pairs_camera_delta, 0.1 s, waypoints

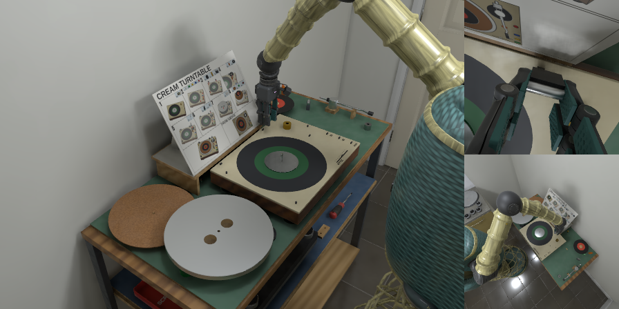R 134 -141 1653, 2 80 60, 60 -49 63, 33. Base. Camera 1042, -1 -80 -60

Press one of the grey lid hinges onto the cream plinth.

position x=+0 y=+10 z=+8 rotation rx=+0.0 ry=-0.2 rz=+0.0 grip=-32 | base forward=+0 left=+0 turn_left=+0.0
